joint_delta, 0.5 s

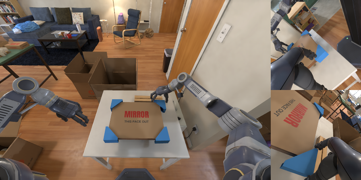R joints 37 67 -79 53 101 -71 -72, 580 -178 117, -1 1 -100, 18 98 1, 91, tips 15 -6 124, 23 98 127, 6 100 125, -10 40 66, -22 39 60. L joints 81 71 -77 98 110 -100 -79, 352 299 237, 0 0 -100, 17 98 0, 92, tips 15 6 125, 23 -100 126, 7 -101 125, -10 -40 66, -21 -39 59. Torso joints 605. Base. Head 0 46. Camera 114 1 707, 70 0 -72, 0 -100 0

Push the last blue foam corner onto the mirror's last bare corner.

R482502485514503524528501t500500500i500505498m500500500r500500500l500500500 L500500500500499500500499t500500500i500500500m500500500r500500500l501500500 B500500500
